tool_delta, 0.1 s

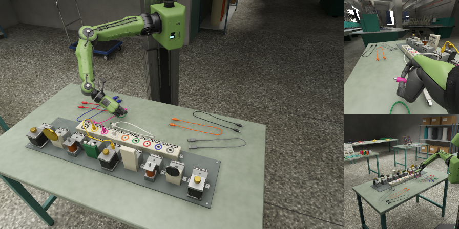R -261 738 871, 52 81 28, 58 -9 -81, 2, tips 17 34 106, 20 57 108, 6 44 64, -10 43 57. Base. Camera 796, -1 66 75, 100 1 0

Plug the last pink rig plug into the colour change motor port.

R487481454498495475498t502511494i501490494m500500499r500500500 B500500500
